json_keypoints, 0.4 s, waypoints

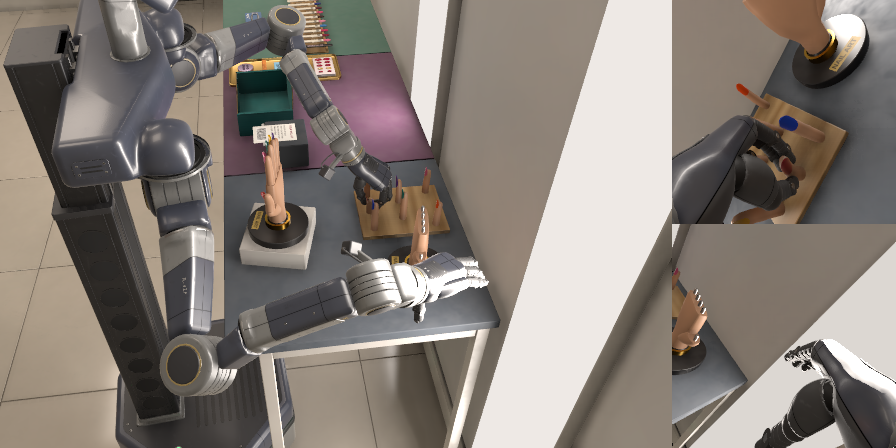R 502 -409 215, 31 14 -94, 85 40 34, 96, tips 15 -12 123, 21 106 124, 4 106 125, -13 107 122, -28 104 102. L 495 31 48, 2 18 -98, -86 50 8, 12, tips 15 -30 124, 23 -58 125, 6 -57 125, -10 -40 65, -21 -39 59. Base. Camera 174 -1055 1046, 15 71 -69, 98 -21 0
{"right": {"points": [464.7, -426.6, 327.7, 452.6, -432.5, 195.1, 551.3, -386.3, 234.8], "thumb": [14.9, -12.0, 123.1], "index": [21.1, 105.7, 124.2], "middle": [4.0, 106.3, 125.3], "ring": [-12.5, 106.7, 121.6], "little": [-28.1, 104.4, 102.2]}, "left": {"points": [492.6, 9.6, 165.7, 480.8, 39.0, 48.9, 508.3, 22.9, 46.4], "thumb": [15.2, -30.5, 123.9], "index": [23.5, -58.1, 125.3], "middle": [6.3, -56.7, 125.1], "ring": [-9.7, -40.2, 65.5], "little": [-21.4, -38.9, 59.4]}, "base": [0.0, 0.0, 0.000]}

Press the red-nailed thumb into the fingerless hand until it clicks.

{"right": {"points": [464.5, -426.5, 327.8, 452.5, -432.6, 195.2, 551.2, -386.3, 234.9], "ring": [-12.6, 106.7, 121.6]}, "left": {"points": [492.7, 9.1, 170.5, 486.1, 35.5, 53.2, 503.3, 25.4, 51.7], "thumb": [15.9, -42.0, 121.1], "index": [23.1, -51.9, 123.4], "middle": [5.4, -51.9, 122.3], "ring": [-9.7, -40.2, 61.0], "little": [-21.0, -39.0, 55.1]}, "base": [-0.2, 0.0, 0.000]}
